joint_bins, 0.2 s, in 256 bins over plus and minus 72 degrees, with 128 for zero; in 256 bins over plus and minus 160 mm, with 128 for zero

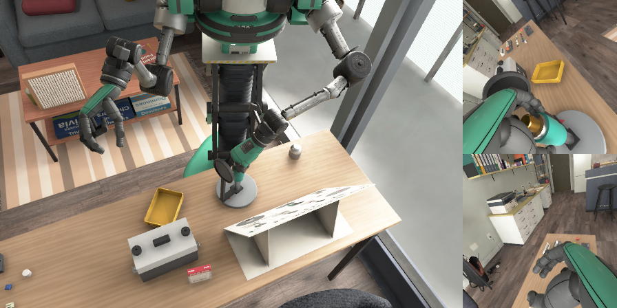R joints 47 13 6 102 -4 -90 70, 622 -348 495, 69 30 -66, 41 -91 1, 27, tips 15 26 125, 24 67 126, 7 68 126, -10 40 66, -21 39 59. L joints 61 32 -80 93 68 -48 -6, 460 -22 160, -1 0 -100, -42 91 1, 53, tips 16 -13 124, 24 -80 125, 7 -81 125, -10 -41 61, -22 -39 56. Torso joints 364. Base. Camera 1107 -125 1109, -59 7 -80, 5 100 4

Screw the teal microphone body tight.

128 128 128 128 128 128 128 73 128 128 128 128 128 128 128 128 128 128 128 128 128 128 128 122 126 131 137 90 115 183 142 128 128 128 128 128 128 128 128 128 128 128 130 129 128 129 128 128 128 128
